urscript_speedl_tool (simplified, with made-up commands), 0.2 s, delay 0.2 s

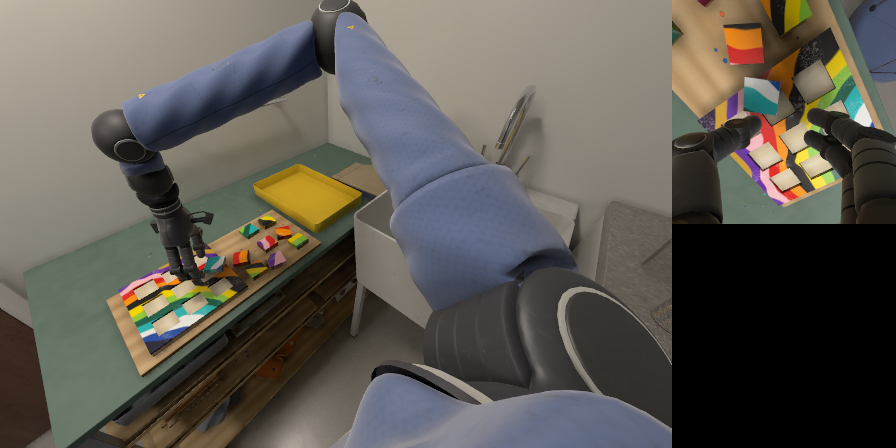R -380 522 452, 0 100 0, 19 0 -98, 54, tips 0 -39 176, 15 37 178, -15 37 178. Head -42 40. Camera 616, 0 65 76, 100 0 0

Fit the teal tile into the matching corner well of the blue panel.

speedl(in_tool([0.032, -0.051, 0.028, -0.01, -0.01, 0.09]), a=5)
rq_move(160)
set_thumb([0.000, 0.000, 0.000])
set_index([0.000, 0.000, 0.000])
set_middle([0.000, 0.000, 0.000])
set_head([0.00, 0.00])
